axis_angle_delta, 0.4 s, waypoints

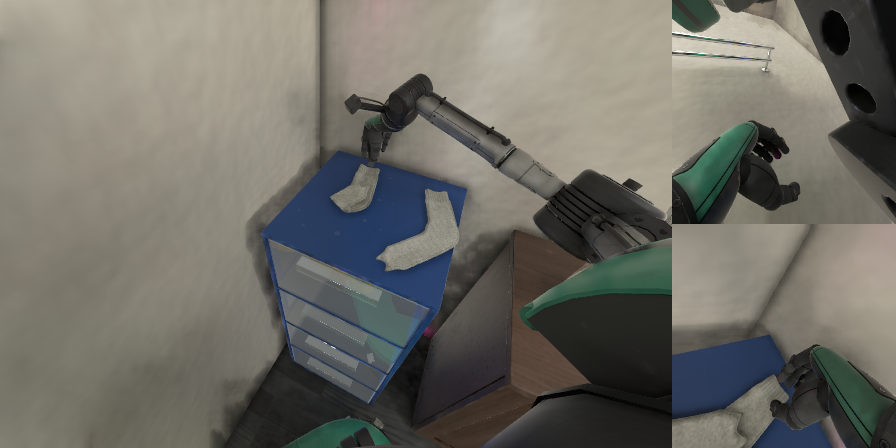R 623 -385 276, 1 5 -100, 96 -28 0, 26, tips 15 27 124, 21 67 125, 4 67 125, -13 68 122, -28 70 110. L 198 193 121, 93 -18 -31, -31 5 -95, 42, tips 15 -18 124, 21 -75 125, 4 -76 125, -12 -76 122, -27 -78 109. Base. Head -25 41. Camera 119 -36 656, 61 -32 -72, -42 -91 4

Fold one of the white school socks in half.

right position: 0.9 -0.6 0.1; rotation: 0.07 -0.04 -1.00 24.6; thumb: 0.0 0.0 0.0; index: 0.0 0.0 0.0; middle: 0.0 0.0 0.0; ring: 0.0 0.0 0.0; little: 0.0 0.0 0.0
left position: 0.0 0.0 0.0; thumb: 0.0 0.0 0.0; index: 0.0 0.0 0.0; middle: 0.0 0.0 0.0; ring: 0.0 0.0 0.0; little: 0.0 0.0 0.0
base: 0.0 0.0 0.0
